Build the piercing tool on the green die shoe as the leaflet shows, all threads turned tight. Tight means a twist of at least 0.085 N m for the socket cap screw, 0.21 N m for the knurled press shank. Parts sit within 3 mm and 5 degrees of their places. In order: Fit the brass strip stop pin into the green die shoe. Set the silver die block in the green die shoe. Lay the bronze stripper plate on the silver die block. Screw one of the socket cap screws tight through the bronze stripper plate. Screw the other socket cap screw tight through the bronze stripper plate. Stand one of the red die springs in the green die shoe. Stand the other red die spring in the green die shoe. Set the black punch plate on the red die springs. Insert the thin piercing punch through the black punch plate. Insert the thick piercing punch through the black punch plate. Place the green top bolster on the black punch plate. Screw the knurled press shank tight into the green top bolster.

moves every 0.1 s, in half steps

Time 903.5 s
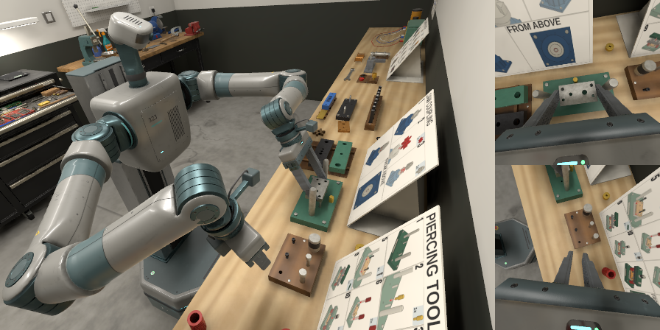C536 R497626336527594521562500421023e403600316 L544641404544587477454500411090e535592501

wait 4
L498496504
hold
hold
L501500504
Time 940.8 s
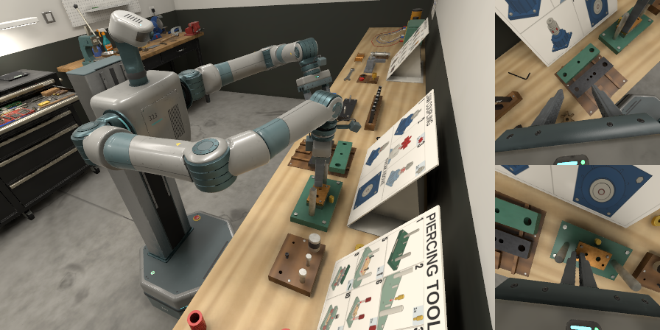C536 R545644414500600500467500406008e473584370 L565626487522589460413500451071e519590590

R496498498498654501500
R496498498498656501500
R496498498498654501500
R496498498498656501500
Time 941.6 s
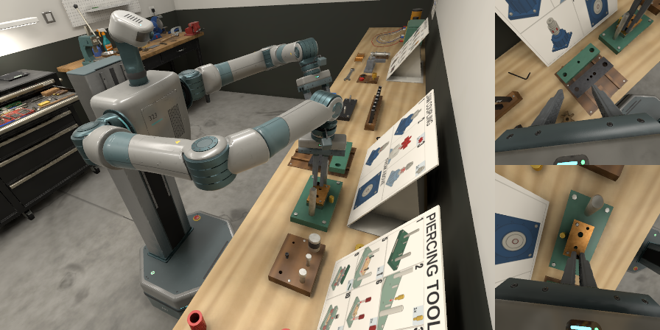C536 R545644414500600500407499536008e472583370 L565626487522589460413500451071e519590590

R496498498498566501500
hold
hold
hold
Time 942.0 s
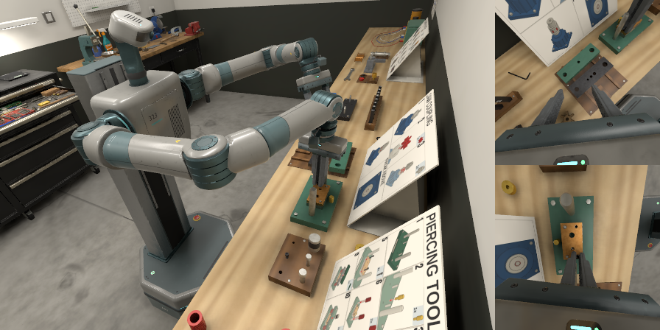C536 R545644414499600500421499561008e473583370 L565626487522589460413500451071e519590590

hold
R496498498500500500510
R496498498500500500507
hold
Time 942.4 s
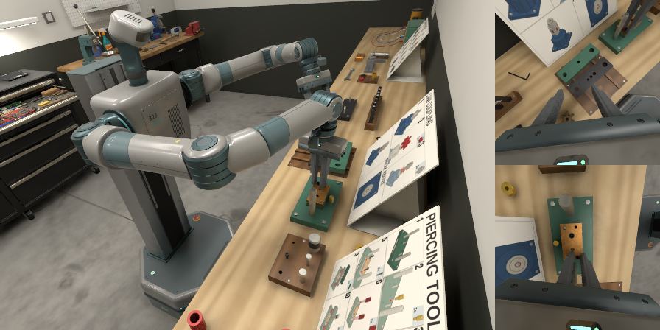C536 R545644414499600500421499562015e472583370 L565626487522589460413500451071e519590590

hold
R498498501500492500500
R497498500500454500500
R497498500500412500500
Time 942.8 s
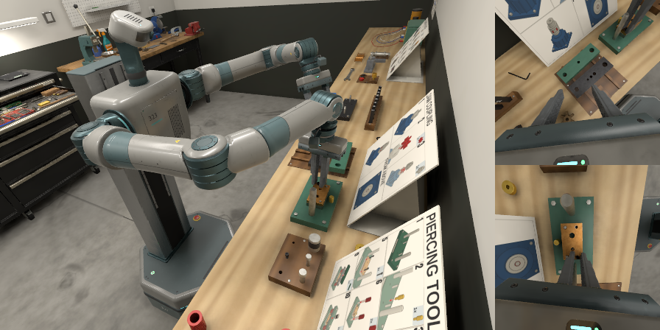C536 R545644414499600500418499558015e473583370 L565626487522589460413500451071e519590590

R497498500500376500500
R497498500502356499500
R497498500502348499500
R497498500502346499500
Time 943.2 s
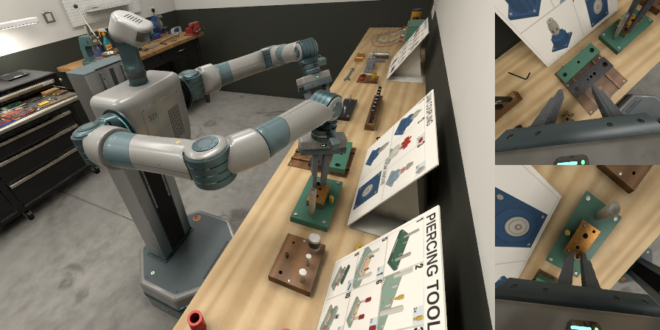C536 R545644414499600500400499494015e473583370 L565626487522589460413500451071e519590590

R496498498502346499500
R497498500500346500500
R497496500500346500500
R497496500500344500500
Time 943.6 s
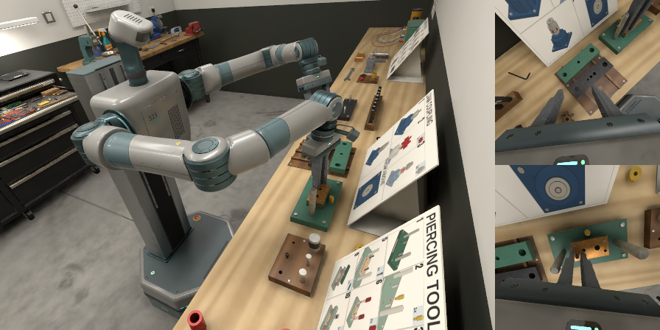C536 R545644414499600500435499424015e473584370 L565626487522589460413500451071e519590590

R497496500503344500500
R496498498503344500500
R498498497503346500500
R499498498502346499500
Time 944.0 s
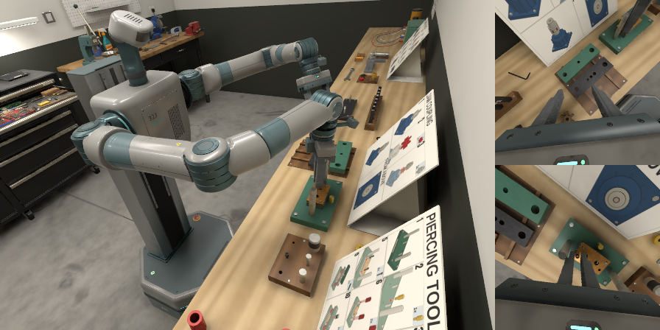C536 R545644414499600500510500400015e473585370 L565626487522589460413500451071e519590590

R499498498502346499500
R497498500502344499500
R497498500500344500500
R497498500500344500500
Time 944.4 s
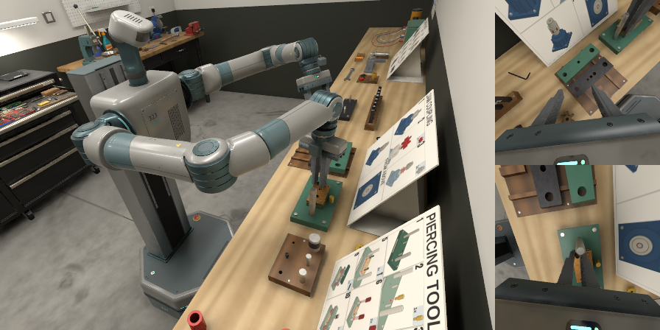C536 R545644414499600500579501438015e473585370 L565626487522589460413500451071e519590590

R497498500500346500500
R497498500503346500500
R497498500503346500500
R496498498503344500500
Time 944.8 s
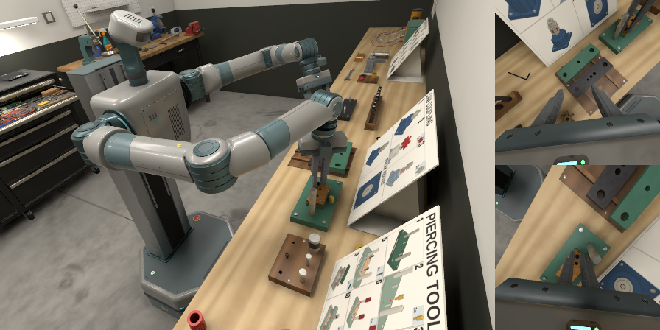C536 R545644414499600500599501514015e473586370 L565626487522589460413500451071e519590590

R496498498500344500500
R496498498500344500500
R497498500500346500500
R497498500500352500500
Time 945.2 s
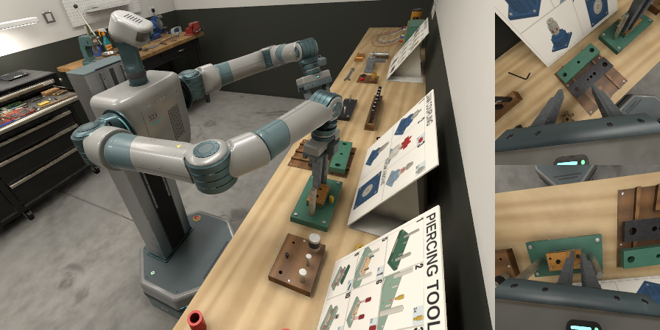C536 R545644414499600500559501581015e473586370 L565626487522589460413500451071e519590590

R497498500500390500500
R497498500500434500500
hold
R497498500500490500485
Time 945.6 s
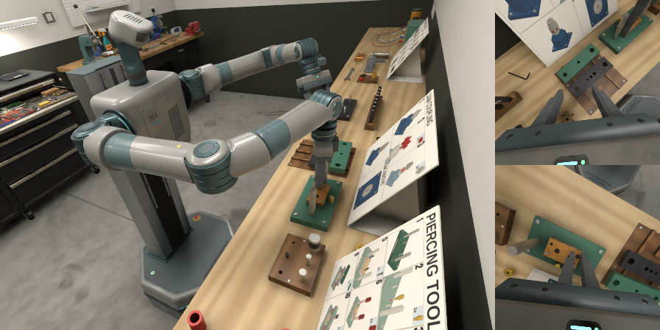C536 R545644414499600500515501599015e473586370 L565626487522589460413500451071e519590590

hold
hold
hold
R496498498500506500500
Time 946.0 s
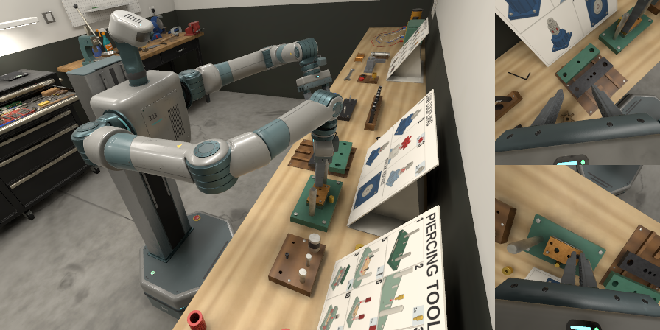C536 R545644414499600500514500599008e473586370 L565626487522589460413500451071e519590590

R496498498500544500500
R496498498500588500500
R496498498500626500500
R496498498500644500500
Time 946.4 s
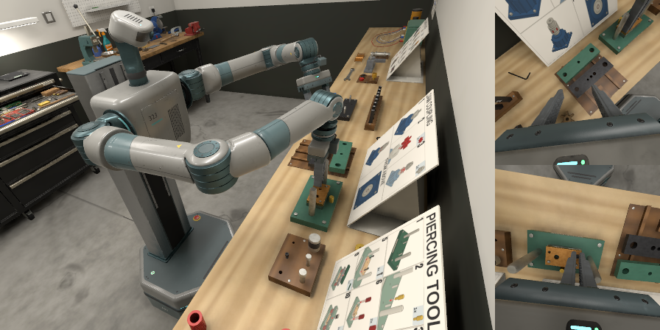C536 R545644414499600500554500584008e473586370 L565626487522589460413500451071e519590590

R496498498499650498500
R496498498499654498500
R496498498497654500500
R497498500498656501500
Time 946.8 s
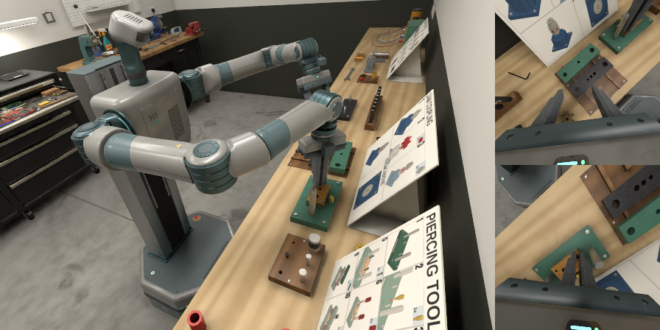C536 R545644414500600500598500521008e473586370 L565626487522589460413500451071e519590590

R497498500498654501500
R497498500498654501500
R496498498499654498500
R496498498499656498500
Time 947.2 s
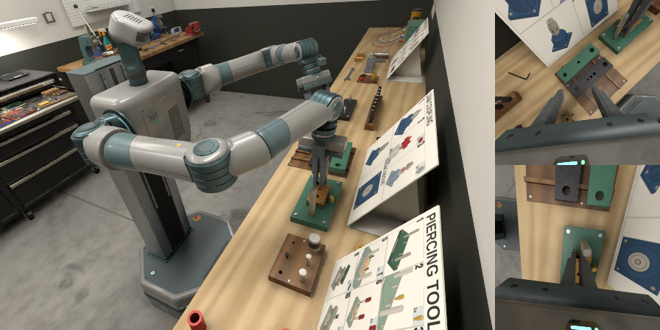C536 R545644414499600500583501444008e473585370 L565626487522589460413500451071e519590590

R496498498499656498500
R496498498497656500500
R496498498497654500500
R496498498498654501500
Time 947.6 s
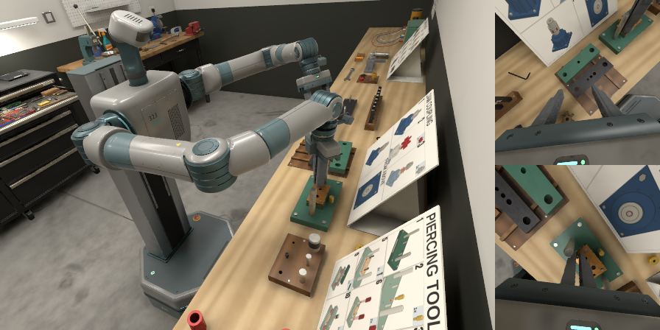C536 R545644414499600500517500401008e473585370 L565626487522589460413500451071e519590590

R496498498498654501500
R496498498498656501500
R496498498497656500500
R496498498497656500500
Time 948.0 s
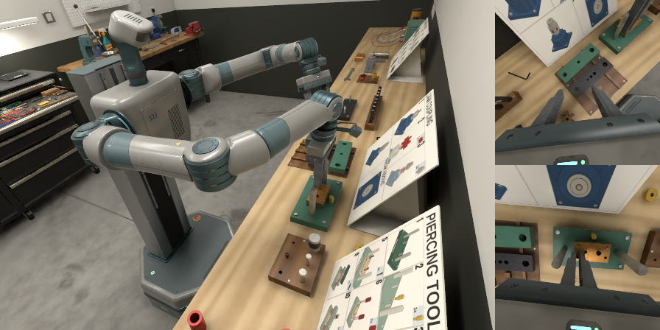C536 R545644414499600500440500420008e473584370 L565626487522589460413500451071e519590590

R496498498497654500500
R496498498498654501500
R496498498498654501500
R496498498498656501500
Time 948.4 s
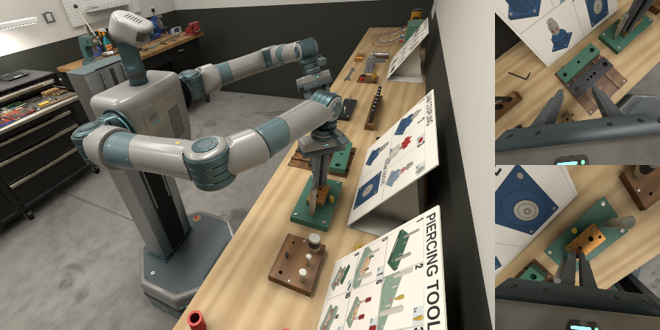C536 R545644414500600500401500487008e473583370 L565626487522589460413500451071e519590590

R496498498498656501500
R496498498498648501500
R496498498498610501500
R496498498498566501500
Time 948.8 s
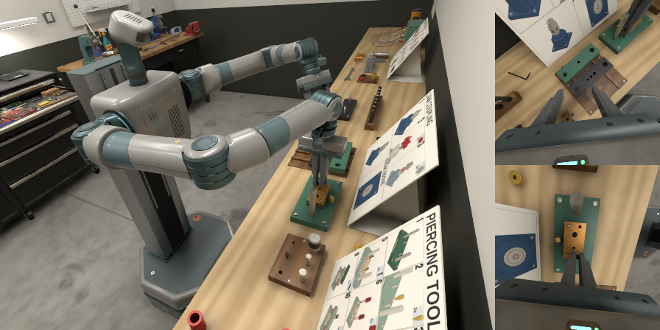C536 R545644414499600500416499555008e472583370 L565626487522589460413500451071e519590590

hold
hold
hold
hold
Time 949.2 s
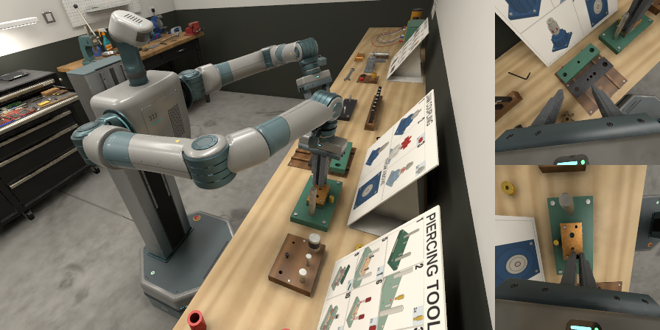C536 R545644414499600500421499562008e473582370 L565626487522589460413500451071e519590590

R496498498500500500510
R496498498500500500507
hold
hold
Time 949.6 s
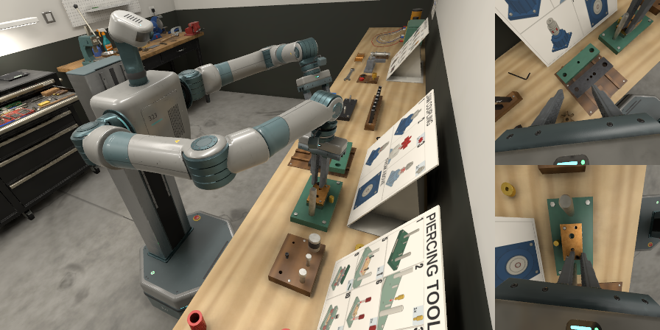C536 R545644414499600500421499562015e472582370 L565626487522589460413500451071e519590590

R498498501500492500500
R498498501500454500500
R497498500500412500500
R497498500502374499500
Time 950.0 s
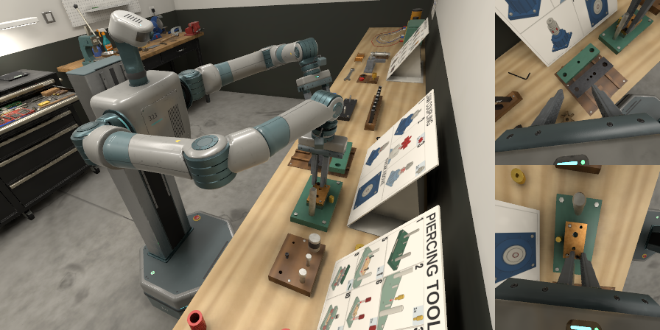C536 R545644414499600500409499541015e473583370 L565626487522589460413500451071e519590590

R497498500502356499500
R497498500502350499500
R497498500502346499500
R497498500500346500500
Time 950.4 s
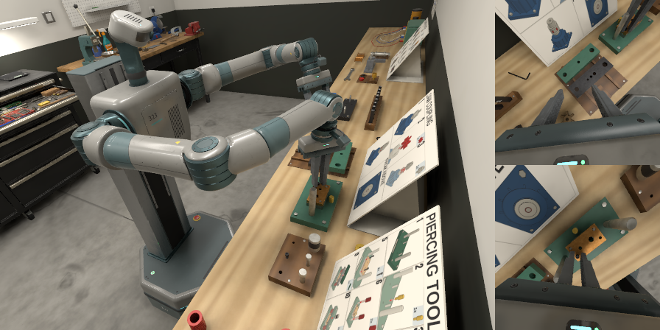C536 R545644414499600500406499465015e473583370 L565626487522589460413500451071e519590590

R496498498500344500500
R496496498500346500500
R496496498502346499500
R497496500503346500500
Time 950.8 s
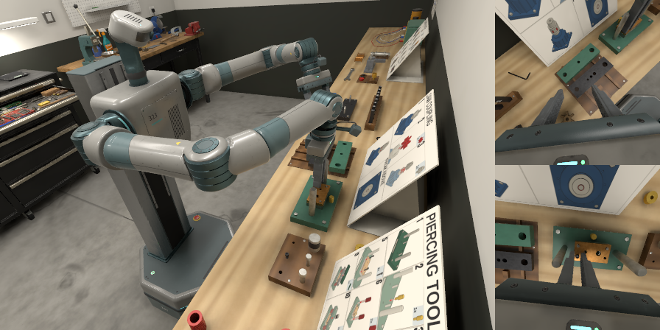C536 R545644414499600500460499408015e473584370 L565626487522589460413500451071e519590590

R497498500503344500500
R497498500503344500500
R499498498502344499500
R499498498502346499500
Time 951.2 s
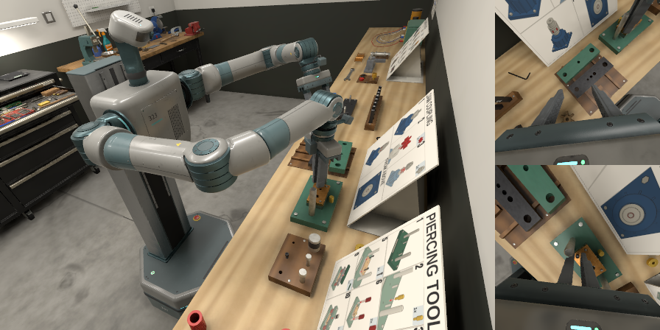C536 R545644414499600500539500408015e473585370 L565626487522589460413500451071e519590590

R499498498502346499500
R497498500500346500500
R497498500500344500500
R497498500500344500500
